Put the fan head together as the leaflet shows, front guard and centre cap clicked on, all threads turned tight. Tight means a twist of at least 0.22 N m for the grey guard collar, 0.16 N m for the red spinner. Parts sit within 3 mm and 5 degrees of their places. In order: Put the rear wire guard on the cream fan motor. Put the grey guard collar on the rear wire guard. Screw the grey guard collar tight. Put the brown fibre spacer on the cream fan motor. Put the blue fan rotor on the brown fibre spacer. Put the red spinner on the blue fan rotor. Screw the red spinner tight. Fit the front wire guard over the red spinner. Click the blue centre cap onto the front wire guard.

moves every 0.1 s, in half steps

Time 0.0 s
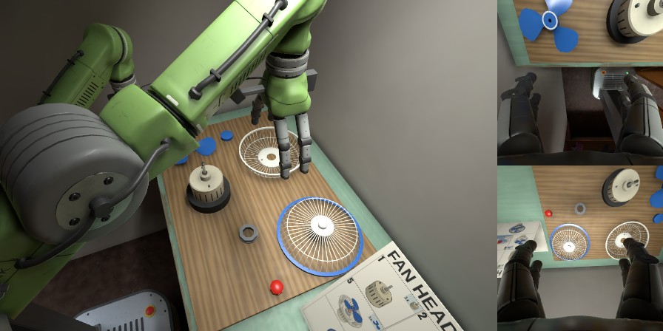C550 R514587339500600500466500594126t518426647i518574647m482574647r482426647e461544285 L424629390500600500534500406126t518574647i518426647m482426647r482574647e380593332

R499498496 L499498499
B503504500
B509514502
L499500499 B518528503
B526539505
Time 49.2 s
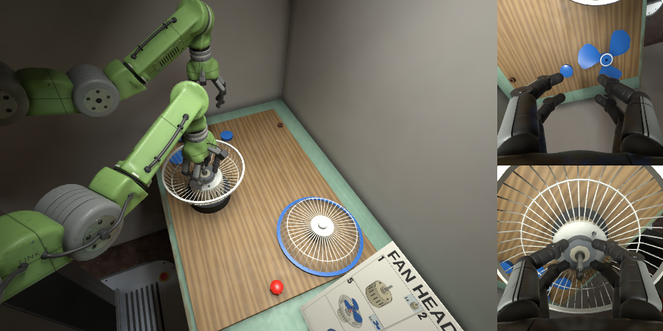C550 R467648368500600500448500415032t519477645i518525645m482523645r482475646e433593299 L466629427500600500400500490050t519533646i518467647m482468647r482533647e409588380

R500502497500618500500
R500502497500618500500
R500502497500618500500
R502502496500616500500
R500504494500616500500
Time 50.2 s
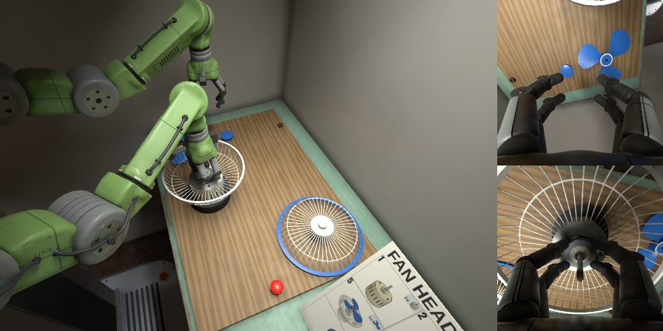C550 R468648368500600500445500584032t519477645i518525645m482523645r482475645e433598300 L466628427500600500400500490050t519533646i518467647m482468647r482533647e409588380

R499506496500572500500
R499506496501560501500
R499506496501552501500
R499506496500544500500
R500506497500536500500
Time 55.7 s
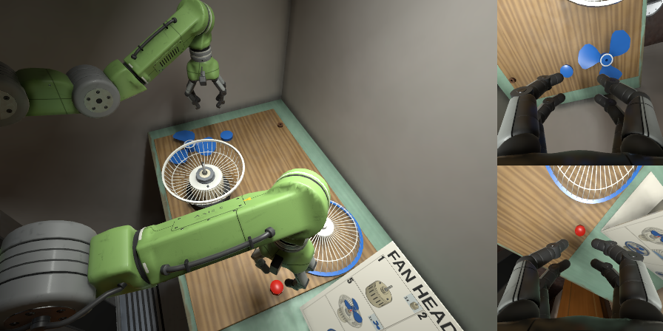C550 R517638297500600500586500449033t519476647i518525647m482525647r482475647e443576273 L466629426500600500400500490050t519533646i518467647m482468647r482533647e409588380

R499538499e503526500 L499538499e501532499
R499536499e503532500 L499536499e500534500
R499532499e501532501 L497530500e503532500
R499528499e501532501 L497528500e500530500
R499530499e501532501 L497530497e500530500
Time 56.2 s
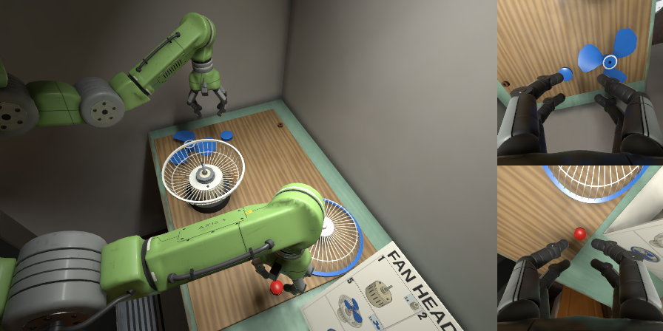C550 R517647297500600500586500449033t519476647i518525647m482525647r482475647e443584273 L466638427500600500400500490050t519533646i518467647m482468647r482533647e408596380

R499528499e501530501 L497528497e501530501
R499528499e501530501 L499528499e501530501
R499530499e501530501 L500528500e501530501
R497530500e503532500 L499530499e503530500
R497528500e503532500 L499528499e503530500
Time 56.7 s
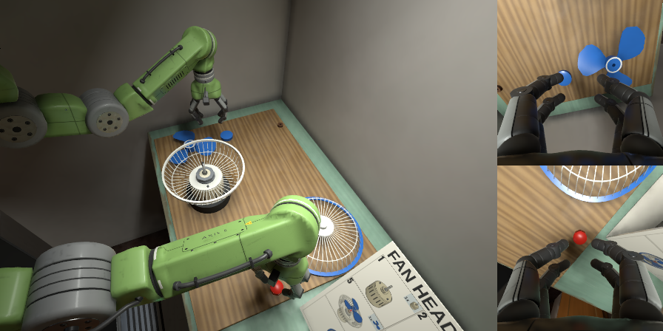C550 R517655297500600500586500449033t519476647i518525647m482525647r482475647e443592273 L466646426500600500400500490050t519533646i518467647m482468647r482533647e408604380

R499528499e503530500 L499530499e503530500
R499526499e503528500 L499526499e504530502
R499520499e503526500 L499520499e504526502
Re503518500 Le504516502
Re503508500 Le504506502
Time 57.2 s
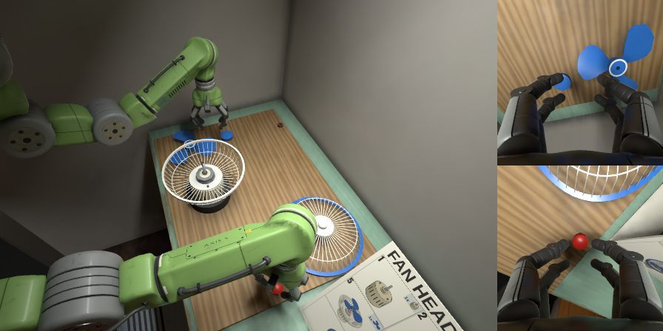C550 R517661297500600500586500449033t519476647i518525647m482525647r482475647e443598273 L466652426500600500400500490050t519533646i518467647m482468647r482533647e409611380

hold
hold
L496500498
Lt500504502i500497501m500496501r500504501
Lt500515504i500485503m500485503r500515503
R499500499 Lt500526503i500471502m500471502r500529502
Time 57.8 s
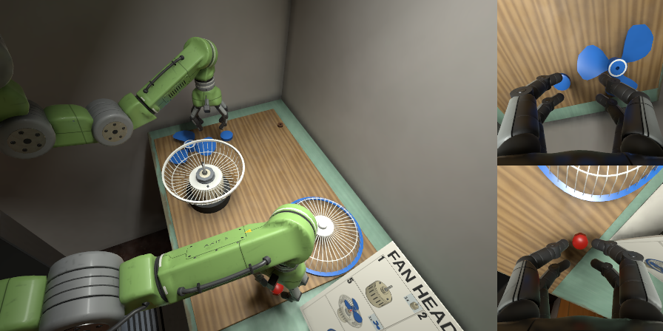C550 R517660297500600500586500449033t519476647i518525647m482525647r482475647e443598273 L466652426500600500400500490060t519538649i518463648m482463648r482537648e408611380

Lt500531499i500465499m500465499r500535499
Lt500526497i500473497m500473497r500527497
hold
Lt500507498
hold
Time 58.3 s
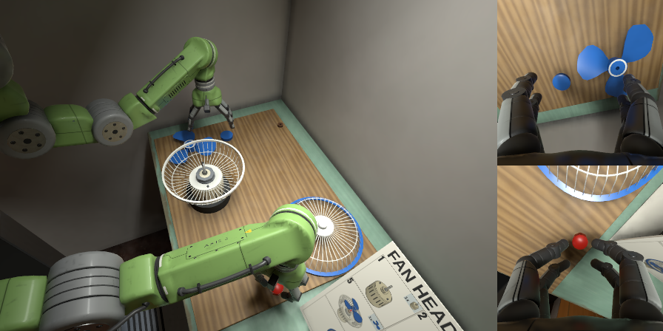C550 R517661297500600500586500449033t519476647i518525647m482525647r482475647e443599273 L466652426500600500400500490126t519573647i518427647m482427647r482573647e408611380

Lt500499500i500501500m500501500r500500499
L504498502500490500500t500488500i500507500m500506500r500494500
L513498505497476500500t500487500i500512500m500512500r500489500
L525498509496456498500t500490500i500511500m500511500r500489500
L533500515493440496500t500494499i500510499m500510499r500490499
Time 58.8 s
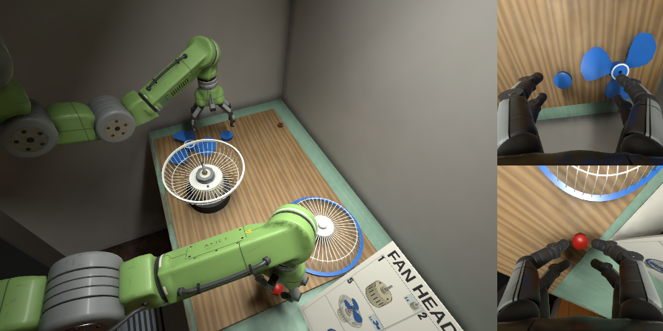C550 R517661297500600500586500449033t519476647i518525647m482525647r482475647e443599273 L469652427500600498403500474108t519561647i518438647m482438647r482563647e411609382

L542500518492428494500t500495499i500510499m500510499r500490499
L549500520489424491500t500495500i500511500m500511500r500489500
L553502522488422490500t500494500i500512500m500512500r500488500
L557504523488424484500t500493500i500513496m500513496r500488497
Re503498500 L563504526488426478500t500492500i500512492m500512492r500488493e516500523
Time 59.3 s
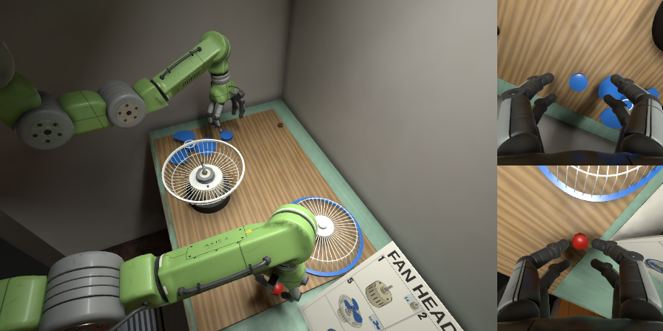C550 R517661297500600500586500449033t519476647i518525647m482525647r482475647e443599273 L482653433511599491440499420082t519552647i518455646m482455646r482546646e417603389

L568506529490428474500t500492500i500512486m500512486r500487487
L574508529491430470500t500492497i500511488m500511488r500488487
L580510533494434464500t500492493i500511492m500510492r500489491
L584514534497440459500t500491489i500503497m500503497r500497496
L589514534500446456500t500488487i500503499m500503499r500498499
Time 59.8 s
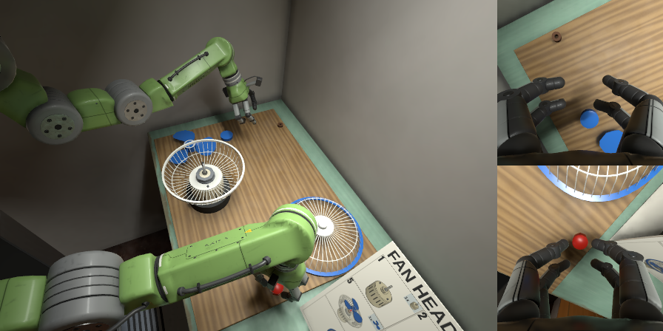C550 R517661297500600500586500449033t519476647i518525647m482525647r482475647e443598273 L503655441540592497495499400051t519538640i518472631m482472631r482528631e420605392

L591516533506448454500t500489491i500502500m500502500r500498500
L591518533510450452500t500492496i500501500m500501500r500499500
L588518533513454455500t500499503i500511496m500511496r500489496
L584516528516458458500t500506503i500501500m500501500r500499500
L571512524517464465500t500500498
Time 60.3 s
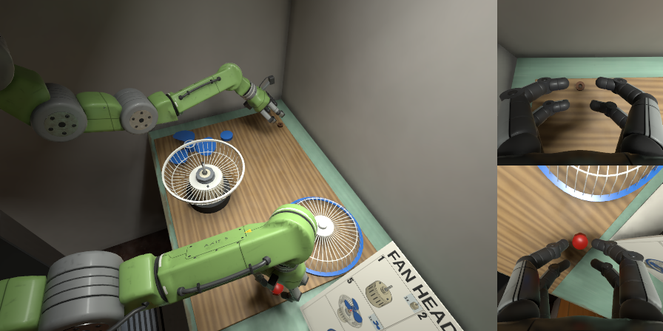C550 R517661297500600500586500449033t519476647i518525647m482525647r482475647e443598273 L527659451566571525536499407036t519530634i518478629m482478629r482522629e423610389

L553510516515472475500t500496497
L532502508510482485500t500495497
L511500500506492492500
hold
hold
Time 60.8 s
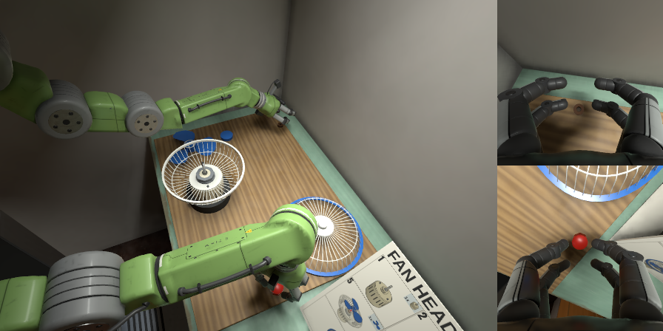C550 R517661297500600500586500449033t519476647i518525647m482525647r482475647e443598273 L535661454569561539549500413036t519526630i518474631m482474631r482526631e427611388

hold
hold
L499524499
L500546500
L497552500
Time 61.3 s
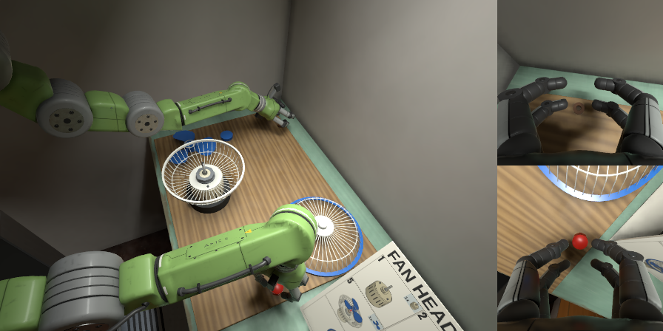C550 R517661297500600500586500449033t519476647i518525647m482525647r482475647e443598273 L535666454570561539549500413036t519526630i518474631m482474631r482526631e428611388

L497538500
L496532498
L497524497
L497514497
hold
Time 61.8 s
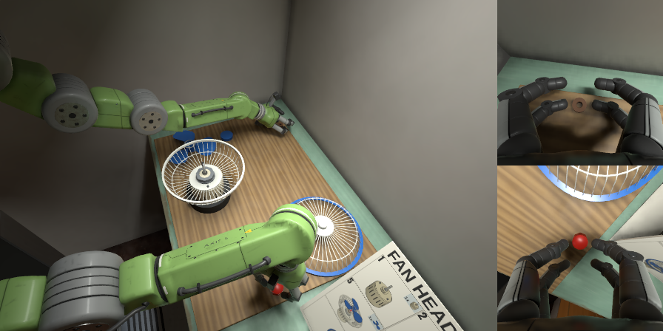C550 R517660297500600500586500449033t519476647i518525647m482525647r482475647e443598273 L535673454570560539549500413036t519526630i518474631m482474631r482526630e430610389

hold
Lt500497500i500503500m500503500r500497500
Lt500491500i500505500m500508500r500492500
Lt500495500i500505500m500505500r500495500
Lt500497500i500505500m500505500r500495500
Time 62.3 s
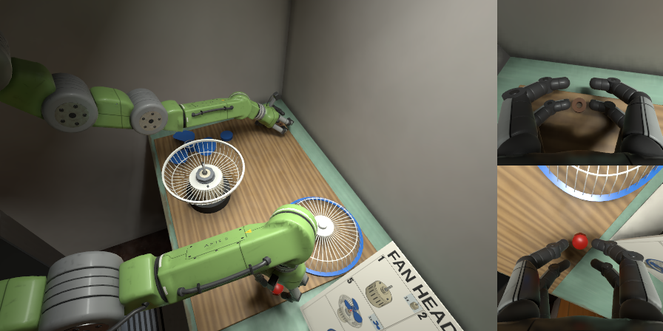C550 R517661297500600500586500449033t519476647i518525647m482525647r482475647e443598273 L535673454570560539549500413025t519520630i518479631m482478631r482521631e430610390

Lt500499500i500505500m500505500r500495500
Li500505500
Lt500498500i500503500m500505500r500496500
Lt500499500i500501500m500501500r500499500
Lt500499499i500504498m500504498r500496498
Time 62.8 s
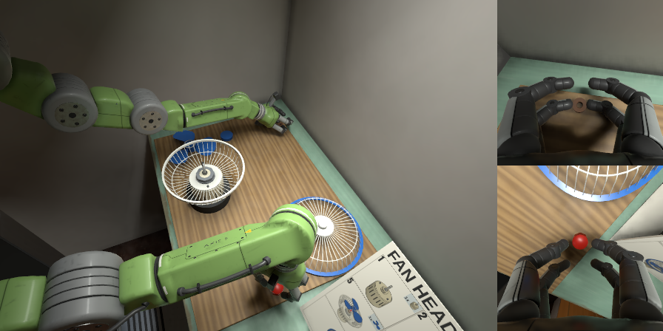C550 R517661297500600500586500449033t519476647i518525647m482525647r482475647e443598273 L535673454570560539549500413019t519518630i518484631m482482631r482518631e430610390

Lt500497498i500508496m500509496r500492496
Lt500494497i500512494m500513494r500488494
Lt500494497m500512494
L497498497t500501502i500493503m500501501r500501501
L497492497i500490505
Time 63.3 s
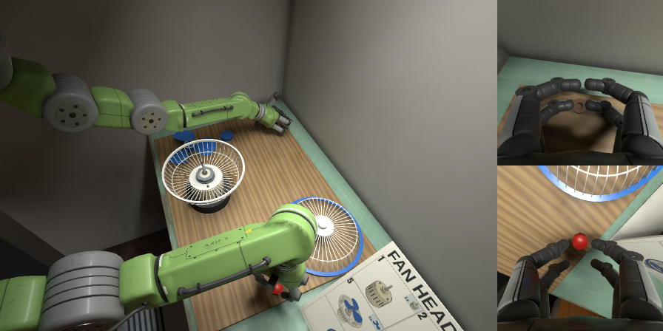C550 R517661297500600500586500449033t519476647i518525647m482525647r482475647e443598273 L535673454570560539549500413004t519513628i518493626m482484630r482516630e430610390

L499486499r500501502
L499472499
L500460500m500501500
L499456499r500498499
L499456499
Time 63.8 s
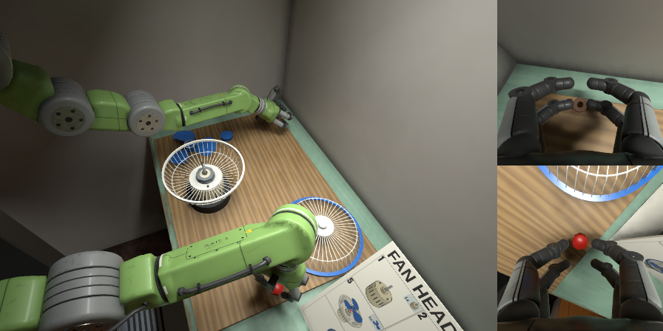C550 R517661297500600500586500449033t519476647i518525647m482525647r482475647e443598273 L535666454570560539549500413016t519516631i518484630m482483631r482518632e428611388

L496470498
Lm500502499r500497499
hold
L500498500
Lr500497498
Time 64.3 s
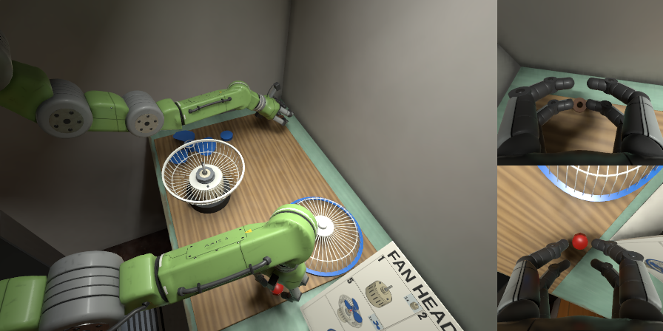C550 R517661297500600500586500449033t519476647i518525647m482525647r482475647e443598273 L535663454570560539549500413016t519516631i518484630m482483631r482517631e427611388

Lm500503499
hold
hold
L485480478
L468460456
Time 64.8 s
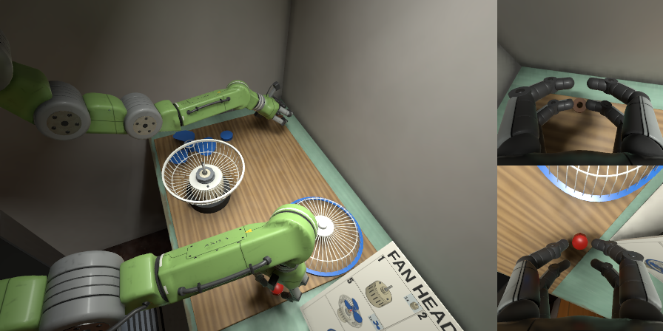C550 R517661297500600500586500449033t519476647i518525647m482525647r482475647e443598273 L534662453570560539549500413016t519516631i518484630m482483631r482516631e426611387

L447440432m500503498
L438428419m500504498
L431422408r500497499
L431424406
L428430403
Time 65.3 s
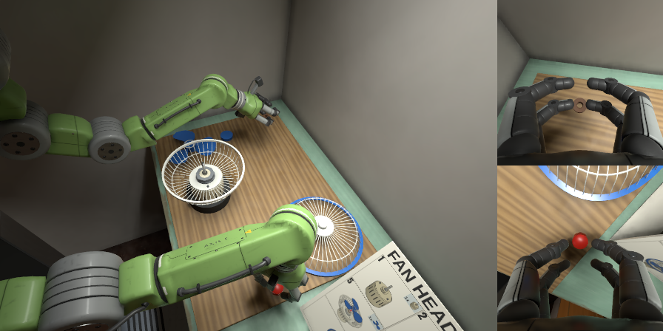C550 R517661297500600500586500449033t519476647i518525647m482525647r482475647e443598273 L518645433570560539549500413016t519516631i518484630m482484631r482517631e408619372

L427438401
L423446397r500496498
L422452393
L420462391
L418474391
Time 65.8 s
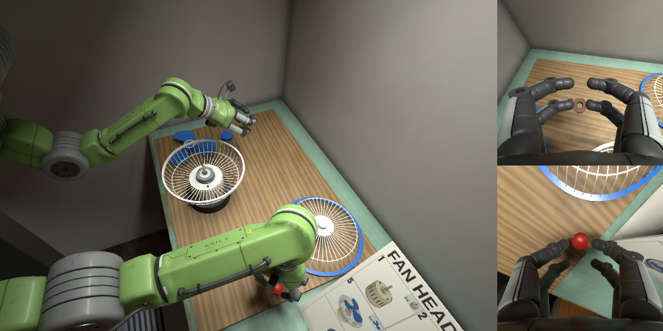C550 R517661297500600500586500449033t519476647i518525647m482525647r482475647e443598273 L497631404570560539549500413016t519516631i518484630m482484631r482517631e386620359

L416486389
L418494388
L418498391
L420500394m500504499
L432500410
